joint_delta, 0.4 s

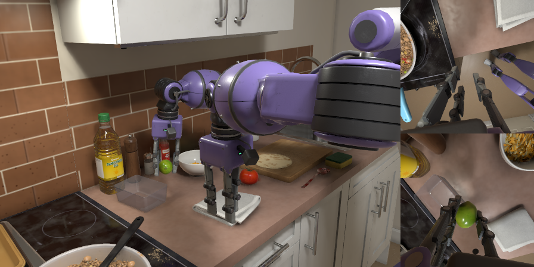R joints 87 63 -54 79 -100 92 -57, 682 -270 117, 10 -2 -100, -100 -2 -10, 41. L joints 117 65 -87 113 -78 80 -153, 509 84 166, 0 0 -100, -71 -71 0, 30. Torso joints 477. Camera 551 791 562, 2 -95 -30, -100 -1 -4

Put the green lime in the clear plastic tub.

R553404486314451488656497
